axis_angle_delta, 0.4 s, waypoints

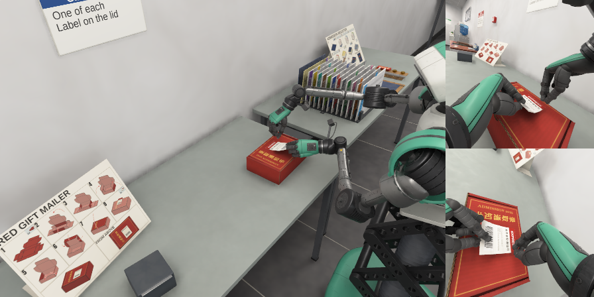R 631 -96 120, -3 -3 -100, 60 80 -4, 0, tips 16 41 123, 24 50 125, 6 49 125, -10 41 61, -22 41 55. L 559 -59 112, 86 -17 -47, -37 -86 -35, 0, tips 7 -42 124, 17 -46 124, 6 -43 74, -10 -40 66, -21 -39 59. Base. Camera 97 1002 930, 50 -63 -59, -81 -59 -6

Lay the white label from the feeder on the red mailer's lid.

right position: 0.0 0.6 -2.9; rotation: -0.08 -0.97 -0.23 0.2; gripper: 0.0; thumb: 0.0 0.3 -0.1; index: 0.0 -0.2 0.0; middle: 0.0 -0.1 0.0; ring: 0.0 0.0 0.0; little: 0.1 0.0 -0.1
left position: 0.0 0.0 0.0; thumb: 0.7 -0.1 0.0; index: -0.1 -0.4 0.1; middle: 0.0 0.0 0.0; ring: 0.0 0.0 -0.1; little: 0.0 0.0 -0.1
base: 0.0 0.0 0.0
